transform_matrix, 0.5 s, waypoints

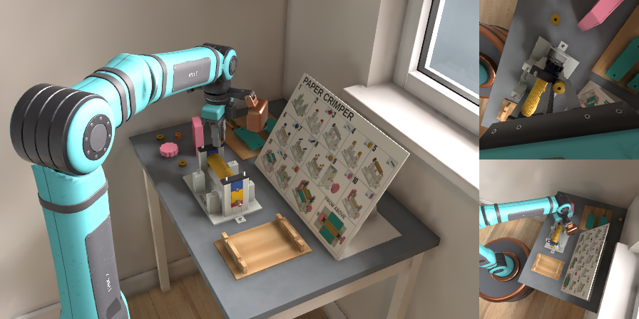R 584 244 137, 0 0 -100, 89 47 0, 21. Camera -136 -617 903, 54 59 -60, 73 -68 0
matrix: -0.465 0.885 -0.001 0.584 0.885 0.465 -0.002 0.244 -0.001 -0.001 -1.000 0.137; gripper: 0.021

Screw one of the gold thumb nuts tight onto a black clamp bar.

matrix: 0.409 0.913 0.000 0.584 0.913 -0.409 -0.002 0.243 -0.001 0.001 -1.000 0.136; gripper: 0.000
